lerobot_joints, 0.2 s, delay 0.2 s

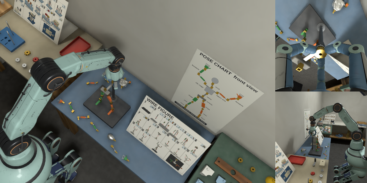R joints 11 26 86 2 58 58, 516 -107 908, -1 -1 -100, 34 -94 0, 21, tips 0 -19 131, 16 8 131, -15 9 131. Torso joints 186. Base. Camera -13 -545 2192, 40 21 -89, 62 -78 9
{"j1.pos": 11.4, "j2.pos": 25.8, "j3.pos": 85.7, "j4.pos": 2.0, "j5.pos": 58.3, "j6.pos": 57.7, "grip.pos": 14, "thumb_x.pos": 0.0, "thumb_y.pos": -19.4, "thumb_z.pos": 130.9, "index_x.pos": 15.9, "index_y.pos": 7.9, "index_z.pos": 130.9, "middle_x.pos": -15.3, "middle_y.pos": 8.8, "middle_z.pos": 131.2, "t1.pos": 186.4, "forward.pos": 0.0, "left.pos": 0.0, "turn_left.pos": 0.0}

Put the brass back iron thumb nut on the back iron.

{"j1.pos": 11.1, "j2.pos": 25.5, "j3.pos": 86.3, "j4.pos": 1.7, "j5.pos": 57.8, "j6.pos": 109.0, "grip.pos": 4, "thumb_x.pos": 0.0, "thumb_y.pos": -7.7, "thumb_z.pos": 123.7, "index_x.pos": 0.8, "index_y.pos": -1.9, "index_z.pos": 119.8, "middle_x.pos": -2.3, "middle_y.pos": -3.4, "middle_z.pos": 120.9, "t1.pos": 186.4, "forward.pos": 0.1, "left.pos": -0.2, "turn_left.pos": 0.0}
